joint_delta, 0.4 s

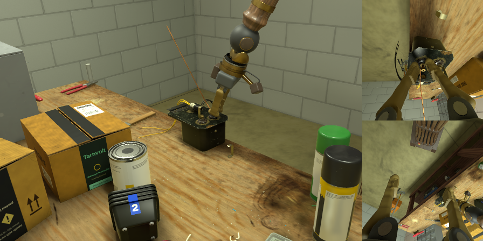R joints 130 11 80 98 128 84 -99, 363 21 379, 0 0 -100, 0 100 0, 100. L joints 124 10 -2 95 13 -7 -26, 564 303 106, 36 -2 -93, 6 100 0, 15. Torso joints 459. Camera 322 1119 468, 36 -83 -42, -93 -37 -6

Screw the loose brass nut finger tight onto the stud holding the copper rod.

L500501502499496497495494
